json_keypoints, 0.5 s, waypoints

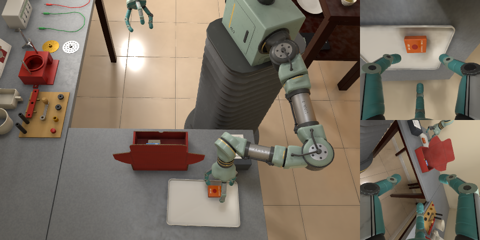R 434 -278 274, 11 87 -47, 87 14 48, 89, tips 0 -53 147, 45 26 147, -45 26 147. L 391 495 97, 14 36 -92, -98 -6 -17, 89, tips 0 53 146, 45 -26 147, -46 -26 147. Base. Camera 697 699 1236, -21 -42 -88, -92 39 4
{"right": {"points": [420.2, -383.1, 330.8, 386.8, -285.8, 248.5, 481.0, -270.4, 300.1], "thumb": [0.0, -52.6, 146.8], "index": [45.0, 26.3, 146.8], "middle": [-45.0, 26.2, 146.8]}, "left": {"points": [374.2, 452.6, 208.2, 337.5, 491.8, 87.8, 444.9, 498.6, 106.8], "thumb": [0.0, 52.9, 146.4], "index": [45.4, -26.2, 146.6], "middle": [-45.7, -26.3, 146.8]}, "base": [0.0, 0.0, 0.000]}

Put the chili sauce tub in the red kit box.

{"right": {"points": [419.9, -383.3, 330.8, 386.2, -286.1, 248.4, 481.0, -270.6, 300.2], "thumb": [0.0, -52.3, 146.7], "index": [45.3, 26.5, 146.8], "middle": [-45.3, 26.5, 146.8]}, "left": {"points": [384.0, 458.3, 200.9, 349.3, 499.0, 80.3, 456.4, 507.3, 102.2], "thumb": [0.0, 53.1, 147.1], "index": [46.2, -26.2, 146.6], "middle": [-46.1, -26.4, 146.8]}, "base": [0.0, 0.1, 0.000]}
